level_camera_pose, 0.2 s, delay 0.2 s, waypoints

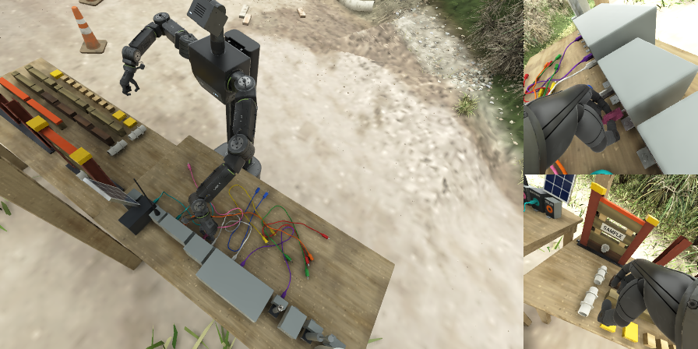R -627 1011 1111, 20 97 -16, -63 0 -77, 15, tips 14 20 91, 14 59 92, 6 37 62, -8 34 56, -18 33 50. L -156 1147 358, -27 95 -14, -82 -15 55, 3, tips 13 -29 89, 15 -50 91, 6 -38 53, -9 -36 47, -18 -35 43. Base. Camera 1182, 8 85 52, 100 -9 0
R343753528520597484437500423015t500500500i500500500m500500500r500500500l500500500 L461787339473595486418485555003t500500500i500500500m500500500r500500500l500500500 B500500500

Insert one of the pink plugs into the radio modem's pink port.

Ri499500500r500500499l499500500 L461787339473595486418485555000t503491496i502511494r501501501
